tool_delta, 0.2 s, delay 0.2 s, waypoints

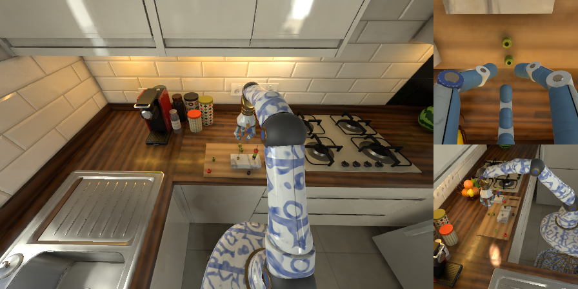R 142 529 566, 0 100 -1, -86 1 52, 27, tips 0 -21 147, 18 11 147, -18 11 147. Base. Camera 1547, 0 72 69, 100 0 0

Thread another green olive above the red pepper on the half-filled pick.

R491513530500499499501t500499500i500499500m501499500 B500500500
